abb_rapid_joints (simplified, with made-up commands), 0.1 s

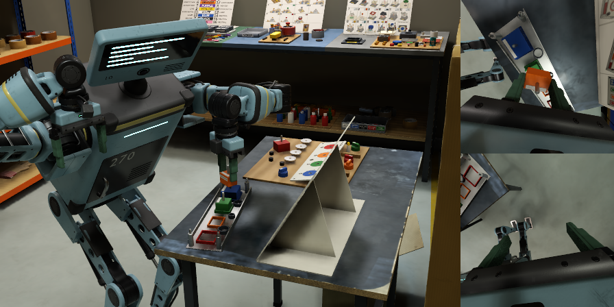R joints 168 69 -88 123 -52 115 -118, 342 -323 278, 0 0 -100, 0 -100 0, 110. L joints 129 25 -79 110 -83 101 -19, 455 72 116, 0 1 -100, 97 -25 0, 45. Torso joints 264. Base. Camera 1480 -999 776, -64 67 -37, 74 67 -4
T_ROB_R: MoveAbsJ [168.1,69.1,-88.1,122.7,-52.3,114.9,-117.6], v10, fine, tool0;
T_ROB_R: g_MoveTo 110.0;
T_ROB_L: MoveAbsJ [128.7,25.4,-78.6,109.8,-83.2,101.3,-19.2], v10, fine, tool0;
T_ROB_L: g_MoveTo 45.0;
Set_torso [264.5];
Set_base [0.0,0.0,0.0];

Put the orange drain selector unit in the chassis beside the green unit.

T_ROB_R: MoveAbsJ [168.0,69.2,-88.1,122.7,-52.3,114.9,-117.6], v10, fine, tool0;
T_ROB_L: MoveAbsJ [127.9,19.3,-78.8,103.9,-85.2,101.3,-37.2], v300, fine, tool0;
T_ROB_L: g_MoveTo 35.2;
Set_base [-0.1,-0.1,0.0];
